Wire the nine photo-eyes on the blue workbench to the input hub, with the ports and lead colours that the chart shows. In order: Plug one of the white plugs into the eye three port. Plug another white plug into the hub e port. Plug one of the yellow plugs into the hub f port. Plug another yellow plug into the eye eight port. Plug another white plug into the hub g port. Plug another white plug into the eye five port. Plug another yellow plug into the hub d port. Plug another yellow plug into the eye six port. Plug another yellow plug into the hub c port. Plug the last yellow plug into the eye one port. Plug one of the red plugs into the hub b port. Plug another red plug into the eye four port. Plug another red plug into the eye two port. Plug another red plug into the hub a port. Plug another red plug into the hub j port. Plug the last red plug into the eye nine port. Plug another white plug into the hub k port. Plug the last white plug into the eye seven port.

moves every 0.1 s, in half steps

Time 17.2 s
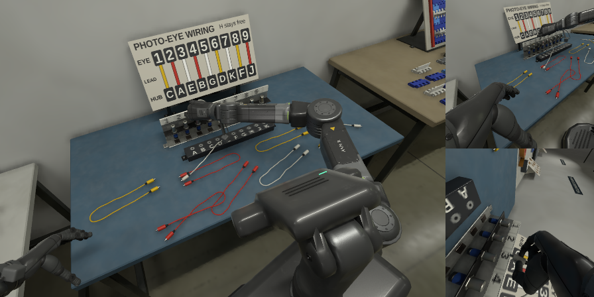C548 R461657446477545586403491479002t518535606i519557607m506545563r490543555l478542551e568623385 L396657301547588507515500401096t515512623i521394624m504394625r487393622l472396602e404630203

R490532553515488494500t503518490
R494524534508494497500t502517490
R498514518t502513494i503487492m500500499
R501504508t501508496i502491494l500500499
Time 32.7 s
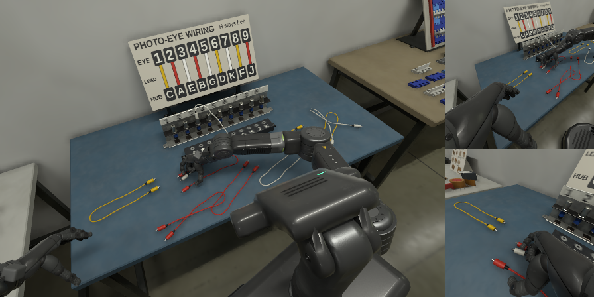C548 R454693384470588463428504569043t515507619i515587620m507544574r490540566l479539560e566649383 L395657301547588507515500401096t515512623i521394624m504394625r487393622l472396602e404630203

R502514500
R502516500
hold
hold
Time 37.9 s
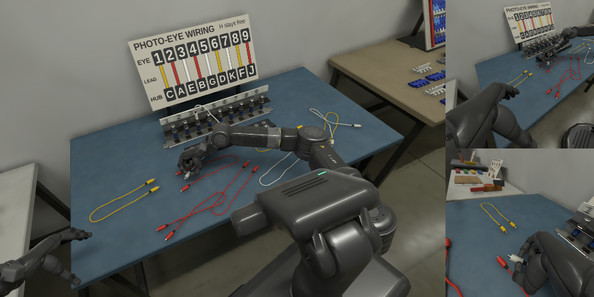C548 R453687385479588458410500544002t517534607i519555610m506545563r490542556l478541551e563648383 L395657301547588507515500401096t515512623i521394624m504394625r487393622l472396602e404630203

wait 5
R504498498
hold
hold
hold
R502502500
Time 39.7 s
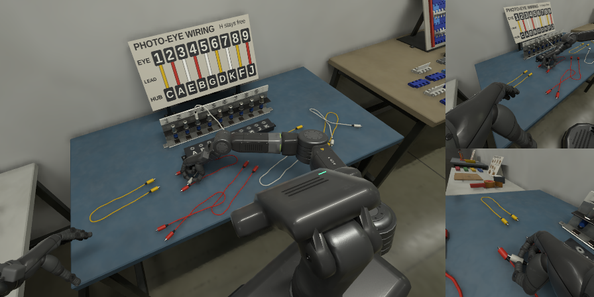C548 R455697384479588458410500543002t517534607i519555610m506545563r490542556l478541551e564651382 L395657301547588507515500401096t515512623i521394624m504394625r487393622l472396602e404630203

R504512498
hold
hold
hold
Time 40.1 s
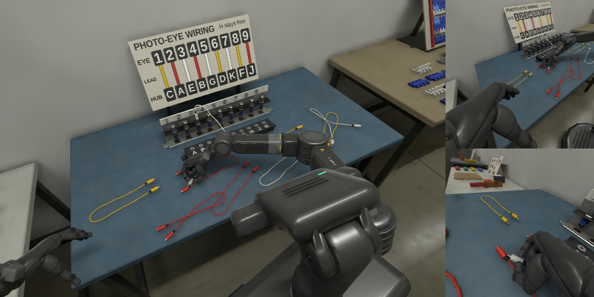C548 R455698384479588458410500543002t517534607i519555610m506545563r490542556l478541551e565652382 L395657301547588507515500401096t515512623i521394624m504394625r487393622l472396602e404630203

hold
hold
Rt503519489i505480485m500500501r500501500
Rt501510494i502491492m500499505r500499504l500499501
Rt500498499i499506497m500498510r500498508l501499505
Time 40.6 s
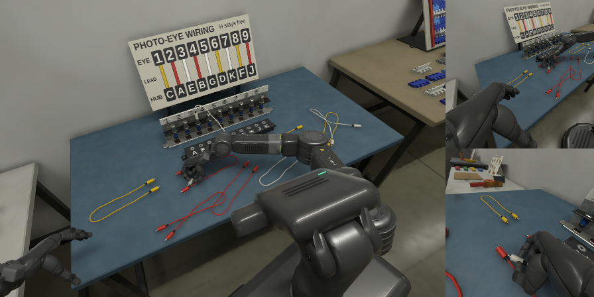C548 R455698384479588458410500543002t517534607i518555610m506545563r490543556l478541551e565652382 L395657301547588507515500401096t515512623i521394624m504394625r487393622l472396602e404630203

Rt500494501i499511498m500499507r500499506l501498508
Rt500492502i499511499m500500503r500499503
Rt500494501i499508500m500500502r500500502
Rt500498499i500502500m500500503r500500502
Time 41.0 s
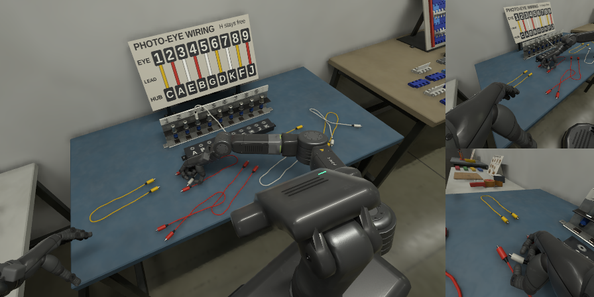C548 R455698384479588458410500543013t517527608i517566608m506544571r490541563l479539559e565652382 L395657301547588507515500401096t515512623i521394624m504394625r487393622l472396602e404630203

Rr500500502
Rt500501499r500500502
Ri500499500
hold
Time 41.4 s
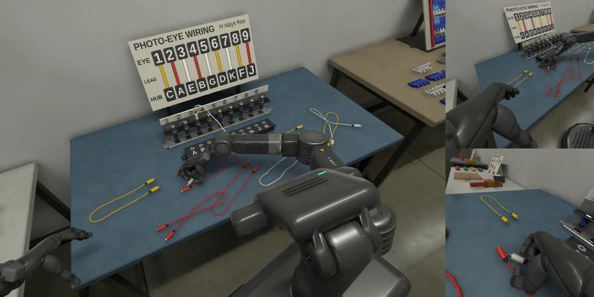C548 R455698384479588458410500543014t517527606i518567608m506544574r490541565l479539559e565652382 L395657301547588507515500401096t515512623i521394624m504394625r487393622l472396602e404630203

hold
R502496498
R502492498
R504484500
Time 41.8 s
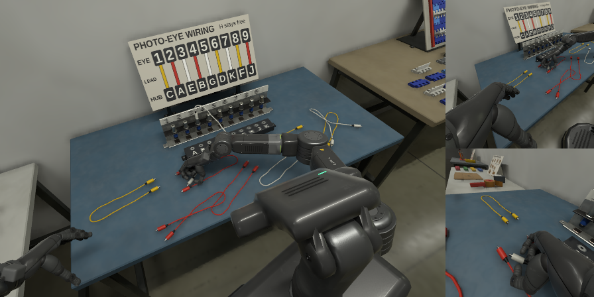C548 R455697383479588458410500543013t517527606i517567608m506544574r490541566l479539559e565652382 L395657301547588507515500401096t515512623i521394624m504394625r487393622l472396602e404630203

R506476505
R509470509500502500500
R515472514500506500500
R516476516500508500500
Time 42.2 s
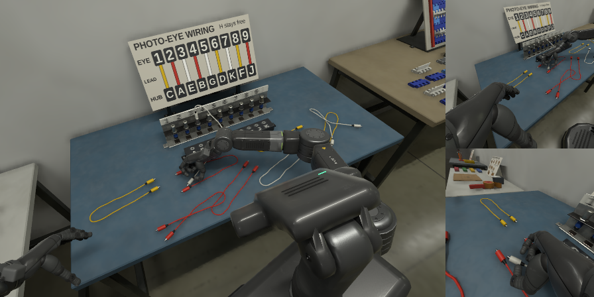C548 R456693385479588458411500545013t517527606i517567608m506544574r490541566l479539559e566650383 L395657301547588507515500401096t515512623i521394624m504394625r487393622l472396602e404630203

R515484514500506500500
R509490509
R506496505500502500500
hold
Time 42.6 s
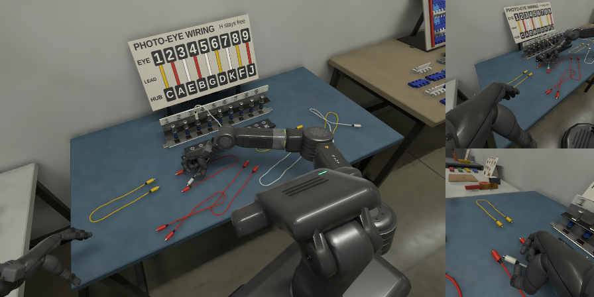C548 R458691387477588459412500548013t517527606i517567608m506544574r490541566l479539559e568649383 L395657301547588507515500401096t515512623i521394624m504394625r487393622l472396602e404630203

hold
R499502494500502500500
R493508489500504500500
R488516483500506500500
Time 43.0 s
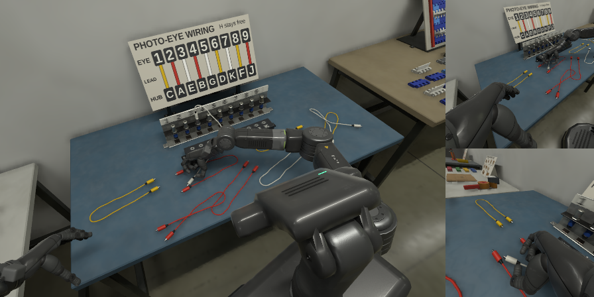C548 R457692386477588459413500549013t517527606i517567608m506544574r490541566l479539559e567649383 L395657301547588507515500401096t515512623i521394624m504394625r487393622l472396602e404630203

R484522480500506500500
R488526483
R495526489500502500500e494508499
R500520496e500504500
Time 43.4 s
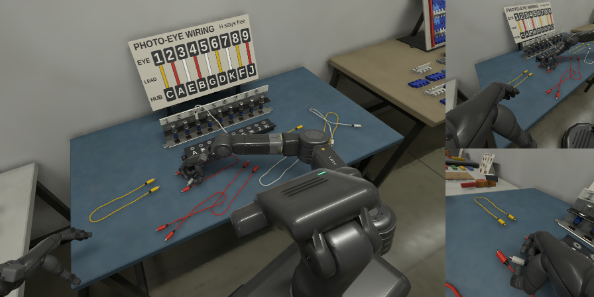C548 R454696383476588459414500551013t517527606i517567608m506544574r490541566l479539559e565651383 L395657301547588507515500401096t515512623i521394624m504394625r487393622l472396602e404630203

R502512498
hold
hold
R502500500
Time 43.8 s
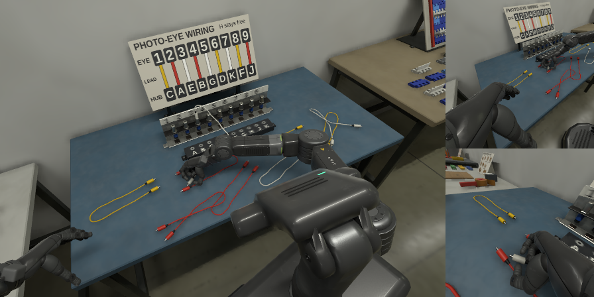C548 R454698383476588460414500552013t517527606i517567608m506544574r490541566l479539559e565651383 L395657301547588507515500401096t515512623i521394624m504394625r487393622l472396602e404630203

Rt500500501
hold
hold
hold
